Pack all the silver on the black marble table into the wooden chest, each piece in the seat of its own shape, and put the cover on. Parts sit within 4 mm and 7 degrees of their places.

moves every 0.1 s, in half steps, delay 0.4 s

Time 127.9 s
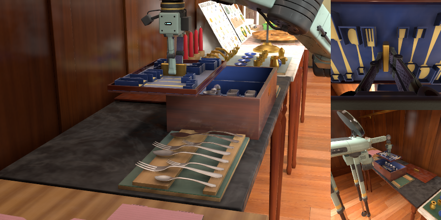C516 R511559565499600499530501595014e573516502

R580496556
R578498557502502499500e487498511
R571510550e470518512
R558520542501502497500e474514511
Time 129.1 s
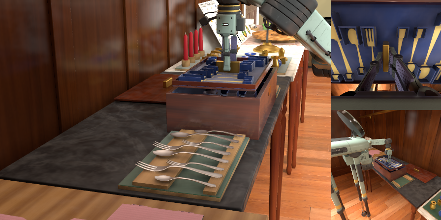C516 R549563592500600500532500595014e569517505

R501510502
R500514500
R500514500
R500510500
R500504500
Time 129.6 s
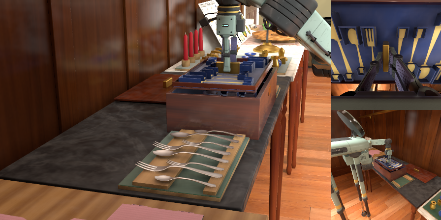C516 R549564592500600500532500595014e569517505

hold
hold
R500512500
R500528500
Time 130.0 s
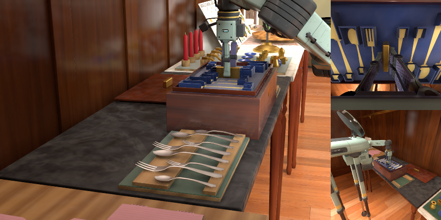C516 R549568592500600500532500595014e569519504

R500534500
R500530500
R500524500
R502522499
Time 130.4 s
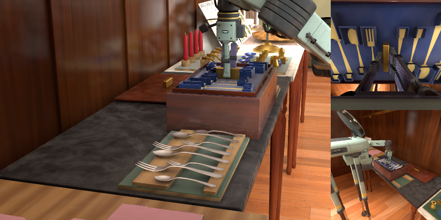C516 R549569592500600500532500595014e569519504

R500514500
R500510500
hold
hold
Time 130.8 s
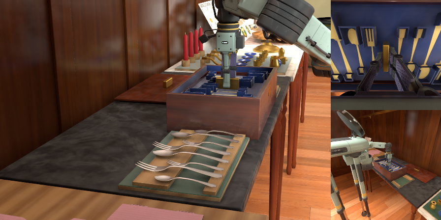C516 R549576592500600500532500595014e568522504

hold
hold
R502502499500500500510
hold
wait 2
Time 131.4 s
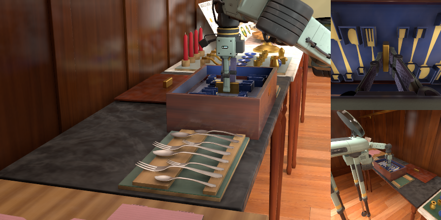C516 R549579592500600500532500595014e567522503

hold
hold
R498472501
R497442499
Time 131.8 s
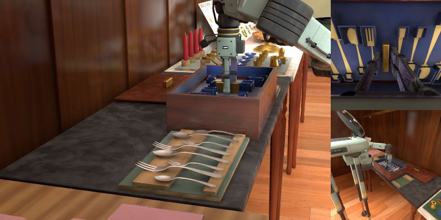C516 R549579592500600500532500595024e567523503

R498414494
R494400483
R484418451
R474450416500498500500
R467478393
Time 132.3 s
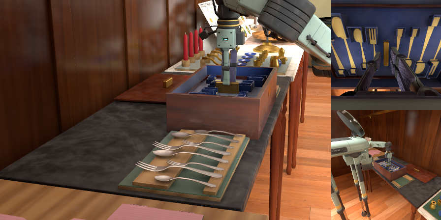C516 R549571591500600500532500595024e568520504

R465494387499498498500e563530450
R463500388497498499500e570516458
R463502382498496501500e575504467
R464506385e571502472
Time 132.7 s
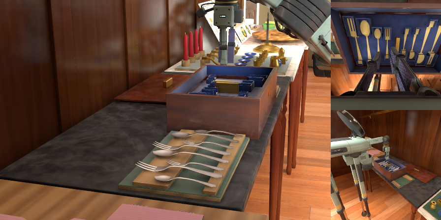C516 R545556578499600501531499595024e576519499

R464510384498498501500e567494480
R466528389498498501500e558500485
R469548399498498501500e541522482
R472574416498498501500e525542479
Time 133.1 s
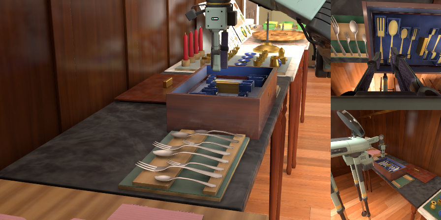C516 R538555557500600501530499595024e590524489

R479592435e529522486
R487594462e525514492
R496584480
R498556494
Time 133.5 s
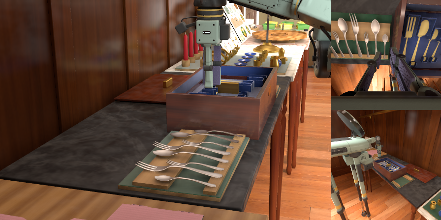C516 R530563532500600501528499596024e602526485

R499528498
R500510500
R500506500
hold
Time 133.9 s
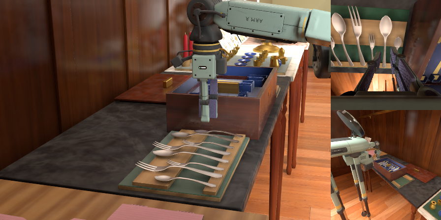C516 R528582524501600500528499596024e606531482

hold
hold
R500520500500502500500
R499536498
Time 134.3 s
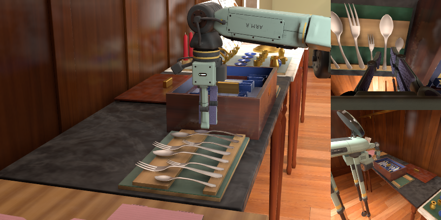C516 R527584524500600500528500596024e607533482

R499536498500502500500
R499526498
R500512500
hold
hold
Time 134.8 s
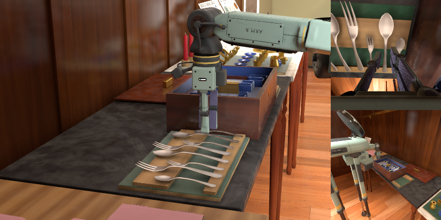C516 R527588524500600500529500596024e607535481

R500500500500500500476
hold
R500502500
hold
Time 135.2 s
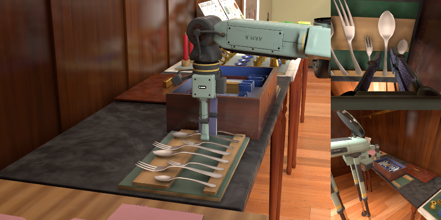C516 R527591524500600500529500596024e607537481

hold
hold
hold
hold
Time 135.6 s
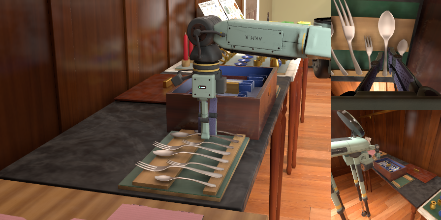C516 R527591524500600500529500596008e607537481

hold
hold
R500484500
R501464502
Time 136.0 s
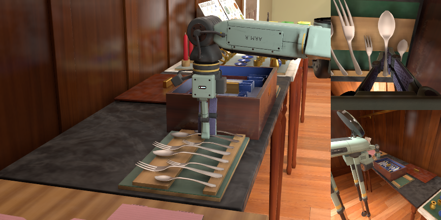C516 R527591524500600500529500596007e607537481

R503436508
R506410517
R513396540
R521400565
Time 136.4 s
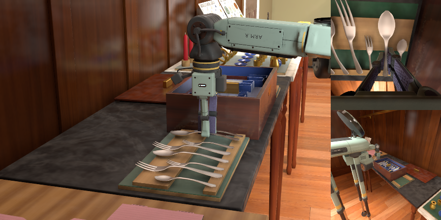C516 R527590524500600500529500596007e607536481

R529424589
R537450606e464472518
R541480617e448492515
R538508614e449492517
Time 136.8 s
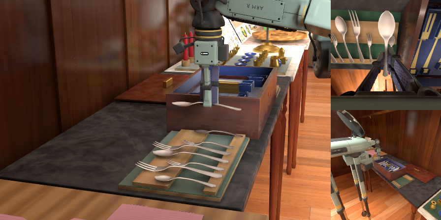C516 R530570530500600500529500596007e606527484

R528540585
R519562557502502499500
R508552525
R503528508
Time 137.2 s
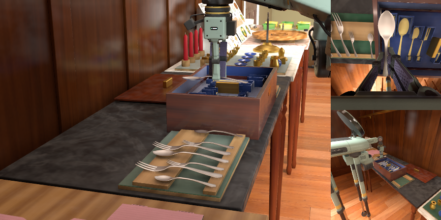C516 R537561553500600499529501596007e599520488

R501512502
R500506500
hold
hold
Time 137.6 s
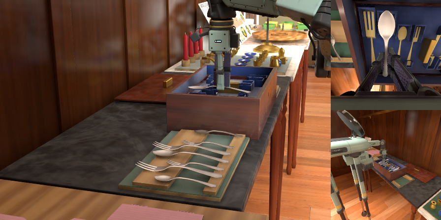C516 R541571563500600500530500595007e593520490

R500500500
hold
R500502500
R500506500
R500512500
R500514500
R500516500
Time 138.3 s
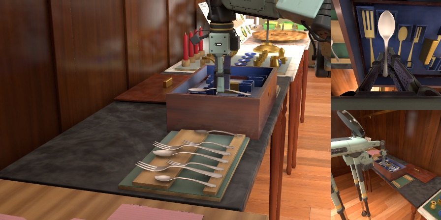C516 R541572563500600500530500595007e592521490

R500518500
R500516500
R500508500
hold
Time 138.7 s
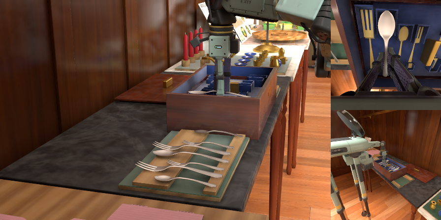C516 R541574563500600500530500595007e592522489

hold
R500500500500500500512
hold
hold
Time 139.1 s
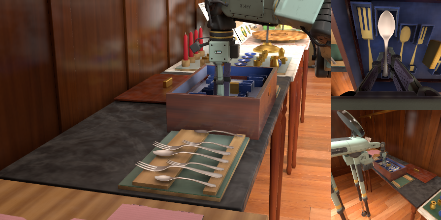C516 R541578563500600500530500595007e592523489

hold
hold
hold
R499470498
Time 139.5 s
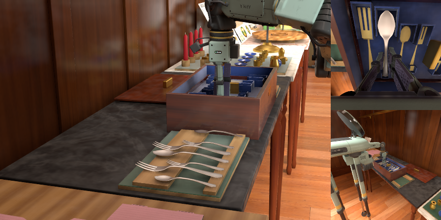C516 R541578563500600500530500595014e592523489

R498442488500500500506
R491440453
R482454413
R476474388
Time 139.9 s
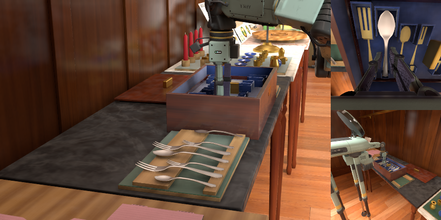C516 R541577563500600500530500595019e592523489

R473492378500498500500
R472504377
R474512376e549506490
R477534385e544502494
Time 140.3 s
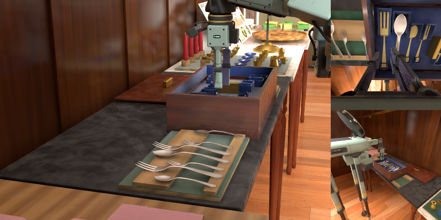C516 R538565550500600500530500595025e598522487

R480560401
R484580434
R493580465
R496556487
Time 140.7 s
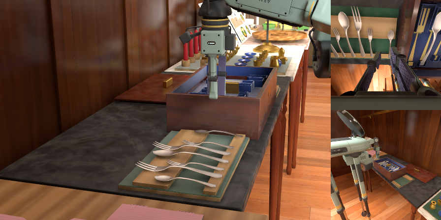C516 R532567524500600501529499596025e609528483

R499530496
R500512500
R500506500
hold
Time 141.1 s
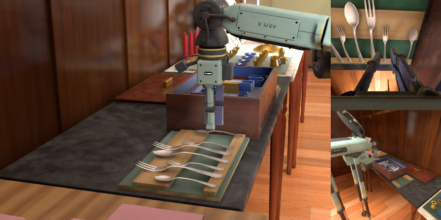C516 R530583512500600501530499596025e613535481

hold
hold
R500518500
R502536499
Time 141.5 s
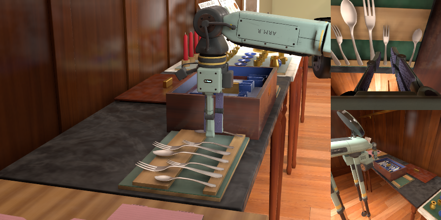C516 R530585512500600500530500596025e613537480

R502536499
R500524500
R500512500
hold
hold
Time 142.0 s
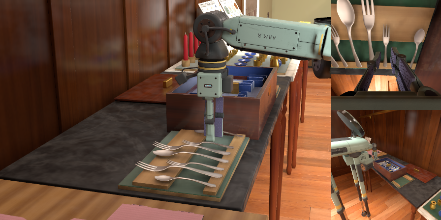C516 R530589512500600500530500596025e614539480

R500500500500500500475
hold
hold
hold
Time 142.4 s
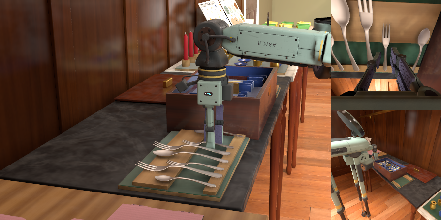C516 R530592512500600500530500596025e614540479

hold
hold
hold
hold
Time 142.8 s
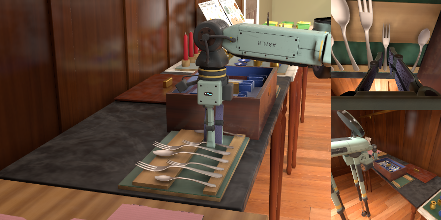C516 R530592512500600500530500596011e614540479

hold
hold
R500484500
R501466502
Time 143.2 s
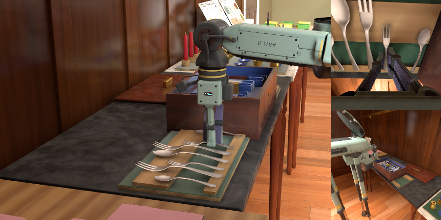C516 R530592512500600500530500596007e614540479

R503438508
R504414520
R511406547
R518412574
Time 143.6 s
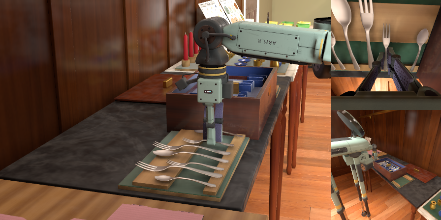C516 R530591512500600500530500596007e614540480

R526438597
R529464613
R531484620
R533496624e448484515
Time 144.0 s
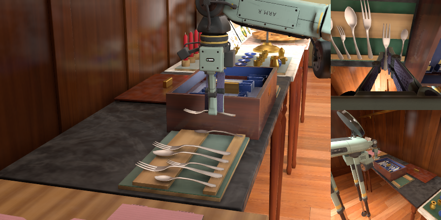C516 R532572519499600500529500596007e613531482

R534500628e430494517
R533502626e424490525
R533502624e412494533
R532508622e399506538
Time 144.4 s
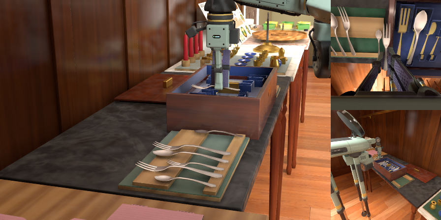C516 R537565540499600499530501596007e607521486

R526528599e408518535
R518548568e437518525
R510542537
R502522514
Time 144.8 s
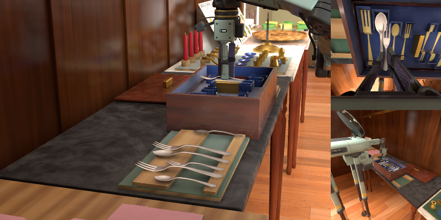C516 R545565570499600499530501596007e591519491

R501510502
R500506500
R500504500
hold
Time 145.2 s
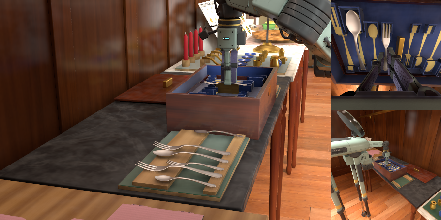C516 R548572582500600500530500596007e577521497

hold
hold
R500506500
R500512500
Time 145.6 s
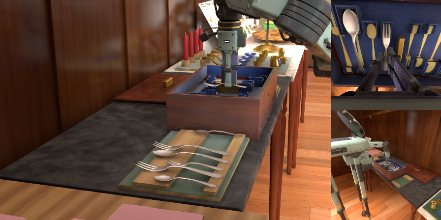C516 R548573582500600500530500596007e577522497

R500514500
R500516500
R500516500
R500514500
R500508500
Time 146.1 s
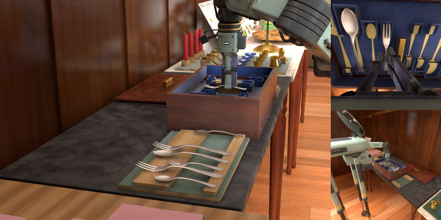C516 R548575582500600500529500596007e577522497

hold
hold
R500500500500500500512
hold
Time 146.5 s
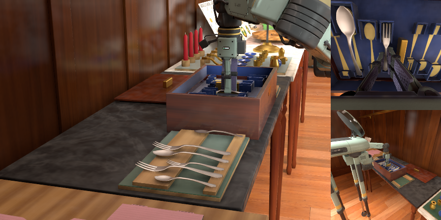C516 R548578582500600500530500596007e576523497

hold
hold
hold
hold
R499470496
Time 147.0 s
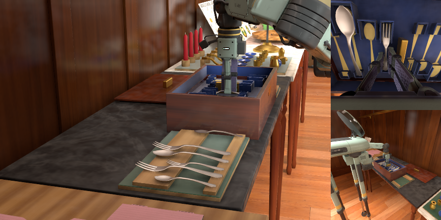C516 R548578582500600500530500596013e576524497

R498438488500500500506
R492418463
R486416433
R479438404
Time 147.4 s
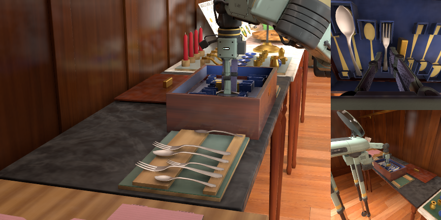C516 R548578582500600500530500596019e576524497

R475470386e573522459
R474490376e585514464
R475498373e594496473
R476508375e580504480
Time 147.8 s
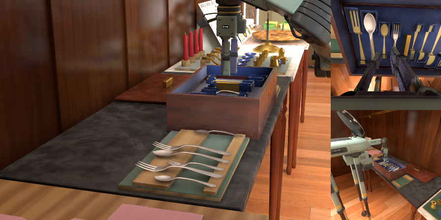C516 R546561572500600501530500596025e583521494

R476522384e570500488
R481560411e553514487
R490594444
R496606474
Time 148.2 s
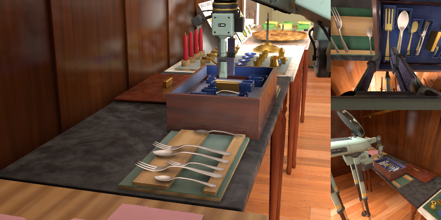C516 R541559546500600501530499596025e601524486

R497592492
R500558500
R500528500
R500512500
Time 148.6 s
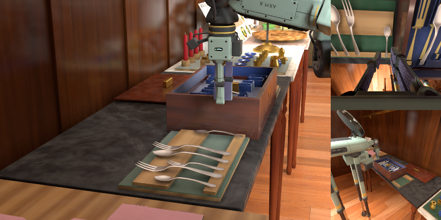C516 R537570530500600501529499596025e612529482

R500506500
hold
hold
R502518506
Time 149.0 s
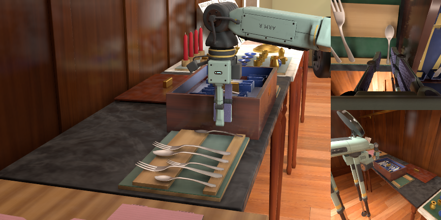C516 R537584529500600500530500596025e612535480

R503536509
R503536508
R501526504
R501514502
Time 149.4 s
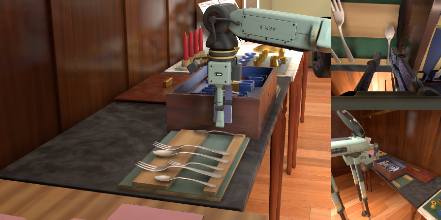C516 R537585529500600500529500596025e613536480

R500504500
hold
R500500500500500500475
R500500500
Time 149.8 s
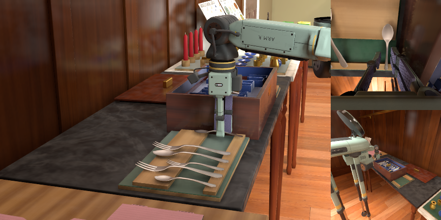C516 R538592530500600500529500596025e612539480

hold
hold
hold
hold
hold
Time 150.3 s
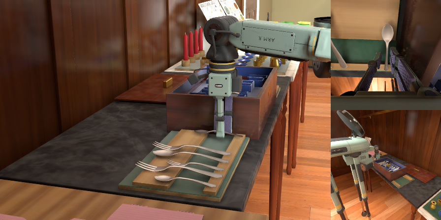C516 R538592530500600500530500596019e612539480

hold
hold
hold
R500486500
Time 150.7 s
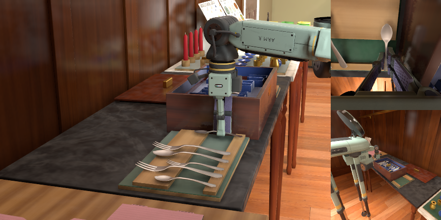C516 R538592530500600500530500596006e612539480

R500470500
R500442500
R500418500
R501398508
